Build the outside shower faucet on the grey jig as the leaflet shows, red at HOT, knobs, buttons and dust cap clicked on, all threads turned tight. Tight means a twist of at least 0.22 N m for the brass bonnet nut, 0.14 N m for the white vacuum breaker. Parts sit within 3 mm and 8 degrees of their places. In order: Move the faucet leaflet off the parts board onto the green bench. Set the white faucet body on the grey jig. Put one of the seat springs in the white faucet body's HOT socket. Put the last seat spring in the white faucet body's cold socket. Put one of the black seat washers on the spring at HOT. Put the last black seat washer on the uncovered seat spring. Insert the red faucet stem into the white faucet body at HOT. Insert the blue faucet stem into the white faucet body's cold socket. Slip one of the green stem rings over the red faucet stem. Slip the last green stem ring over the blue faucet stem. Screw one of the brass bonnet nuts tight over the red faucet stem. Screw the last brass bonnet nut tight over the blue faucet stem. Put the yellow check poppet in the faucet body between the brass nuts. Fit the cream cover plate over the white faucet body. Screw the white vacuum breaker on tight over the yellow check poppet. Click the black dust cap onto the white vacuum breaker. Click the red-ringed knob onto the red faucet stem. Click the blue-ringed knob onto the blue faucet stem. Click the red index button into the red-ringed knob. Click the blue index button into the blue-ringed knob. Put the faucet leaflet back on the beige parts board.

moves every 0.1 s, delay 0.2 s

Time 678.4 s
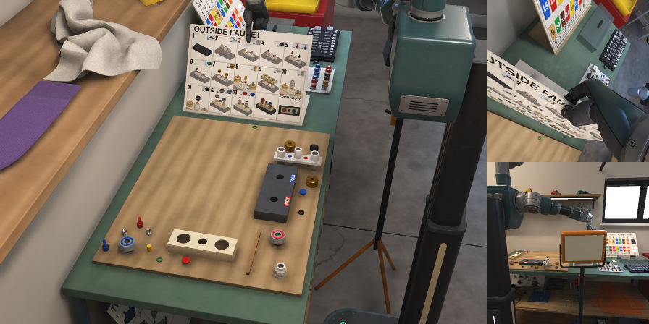C537 R504727720488586451521550584000t515541624i524554625m507554624r489543555l478542551e582671687

R502502502
R502502502
R502503500
R502504499
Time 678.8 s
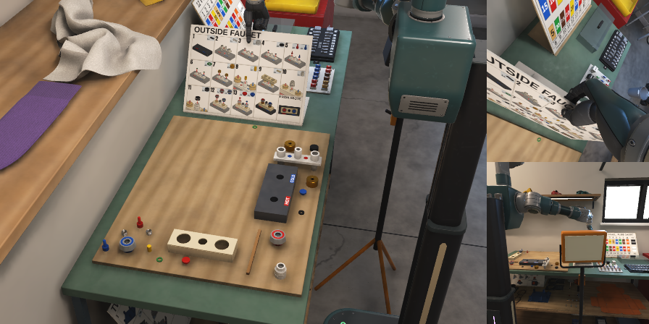C537 R504728722488586451521550584000t515541624i524554624m507554624r489543555l478542551e581672687

R501499499
hold
Rt503518493
hold
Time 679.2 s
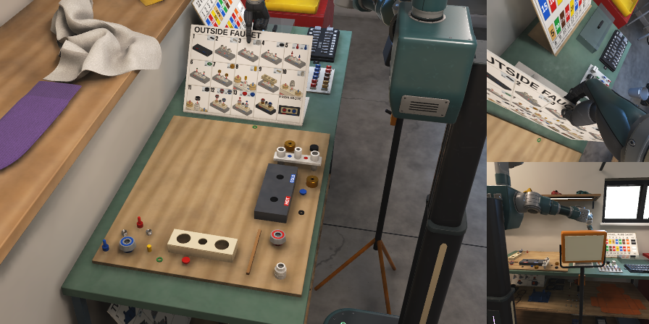C537 R504728722488586451521550584000t515541624i524554624m507554624r489543555l478542551e581672687

hold
hold
R501498498
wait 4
R502500498t501510496i499496498m499496498
R502499499501501501500t500501500i500499500m500499500
R503495502t500499500i500501500m500501500
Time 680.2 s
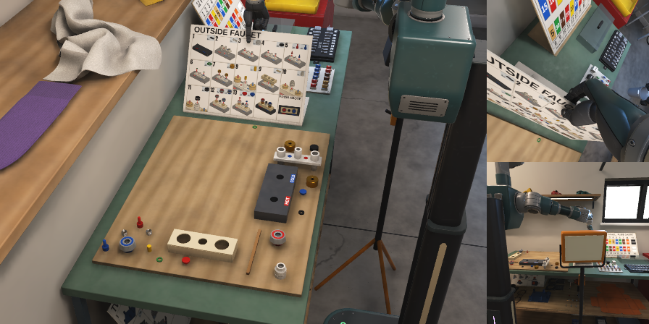C537 R504728722488586451521550584000t516541624i524554625m507555624r489543555l478542551e581672687

R504489505t500499500i500501500m500502500
R504482508t500499500i500502500
R504477509t500498500i500503500m500503500
R502472505t500491499i500508500m500508500r500499502l500499501
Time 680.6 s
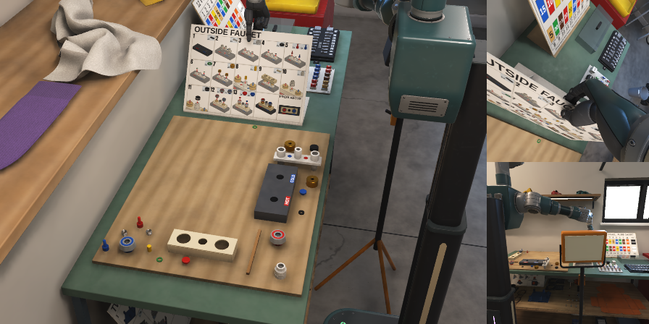C537 R504725724487587452522550584002t515539624i525555625m507556625r489543555l478542551e581670687

R501470499t500485500i500514501m500513501r500498506l501498505
R499472492t500482500i500518501m500517501r500499505l501499503
R499476488t500485500i499514500m500513500r501497504l501499505
R499481488r501498504l501499504
